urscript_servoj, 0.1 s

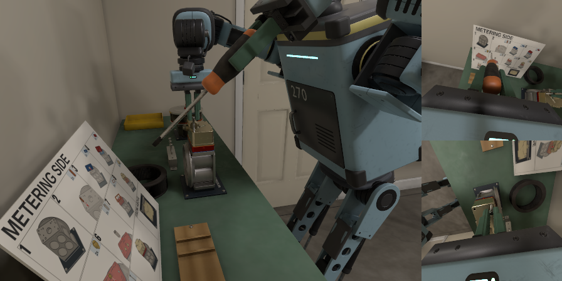R joints 126 7 -101 86 -71 84 -15, 459 24 1087, 1 0 -100, 100 1 1, 10. L joints 137 80 -84 129 -100 83 50, 443 363 1253, 73 0 -68, 0 -100 0, 29. Torso joints 476. Base. Camera 556 735 1276, -19 -92 -35, -98 21 -3
servoj([2.1981, 0.1268, -1.7605, 1.4973, -1.2403, 1.4583, -0.2601]) # right
rq_move(233) # right
servoj([2.3830, 1.4019, -1.4689, 2.2579, -1.7413, 1.4494, 0.8684]) # left
rq_move(188) # left
set_torso([0.476])
set_base([0.000, 0.000, 0.0000])

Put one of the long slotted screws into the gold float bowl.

servoj([2.1905, 0.1271, -1.7653, 1.5014, -1.2479, 1.4503, -0.2565]) # right
rq_move(255) # right
rq_move(229) # left
set_base([0.000, 0.000, -0.0001])
